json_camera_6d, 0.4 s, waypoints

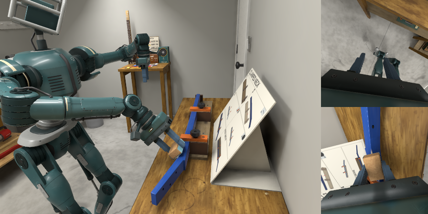R 53 137 732, 73 68 6, -64 64 43, 39. L -81 -157 1223, 6 93 35, -10 36 -93, 53. Base. Camera 1338, -7 -93 -35
{"right": {"position": [0.053, 0.137, 0.732], "rotation": [-0.249, 0.350, -0.903, -0.636, 0.644, 0.425], "gripper": 0.039}, "left": {"position": [-0.081, -0.157, 1.223], "rotation": [0.993, -0.021, -0.120, -0.105, 0.357, -0.928], "gripper": 0.053}, "base": [0.000, 0.000, 0.000]}

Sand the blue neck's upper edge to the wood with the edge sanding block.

{"right": {"position": [0.064, 0.137, 0.754], "rotation": [-0.247, 0.347, -0.905, -0.638, 0.645, 0.421], "gripper": 0.000}, "left": {"position": [-0.080, -0.158, 1.223], "rotation": [0.993, -0.018, -0.116, -0.102, 0.358, -0.928], "gripper": 0.053}, "base": [-0.001, -0.001, 0.000]}
